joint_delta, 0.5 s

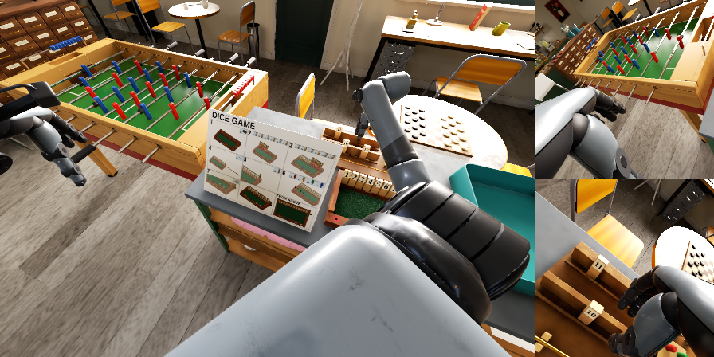R joints -3 47 29 89 33 -91 33, 394 -669 112, -16 25 -95, 52 -80 -30, 34, tips 17 22 124, 26 72 125, 6 72 124, -13 40 66. L joints 60 65 -39 134 61 -97 72, 516 123 354, 0 0 -100, -100 0 0, 96, tips 17 13 122, 29 -106 123, 6 -107 125, -18 -107 121. Torso joints 719. Base. Head -34 54. Camera 111 -41 624, 49 -33 -81, -56 -83 0

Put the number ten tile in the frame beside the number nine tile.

R556498439431474542519499t500501500i500499500m500499500r500500499 L500500500499500500499500 B500500500
